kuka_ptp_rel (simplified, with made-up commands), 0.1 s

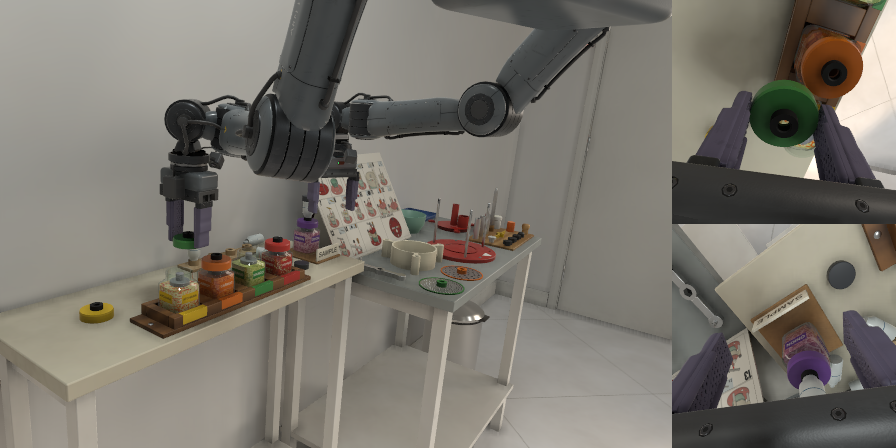R joints 30 -9 -15 57 0 -88 18, 574 -75 963, 0 0 -100, 0 100 0, 94. L joints 11 6 -10 84 68 -98 58, 455 304 952, 1 0 -100, -88 -47 -1, 53. Torso joints 647. Base. Camera -434 572 1220, 81 -53 -24, -53 -84 7

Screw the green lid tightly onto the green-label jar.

R: PTP_REL {A1 0.02, A2 -0.01, A3 0.00, A4 0.07, A5 0.00, A6 -0.08, A7 0.00}
L: PTP_REL {A1 0.61, A2 -0.03, A3 -3.55, A4 0.48, A5 -0.52, A6 -1.03, A7 13.36}
L: GRIP(43.3)
